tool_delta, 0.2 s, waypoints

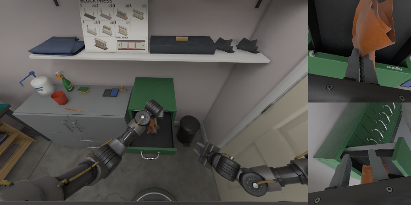R 251 679 260, -22 71 67, -48 52 -71, 32. L 0 663 458, 1 93 37, -100 -1 5, 5. Base. Head 0 48. Camera 1637, 0 74 67, 100 0 0

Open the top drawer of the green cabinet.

R500500500 L507518518500502500502
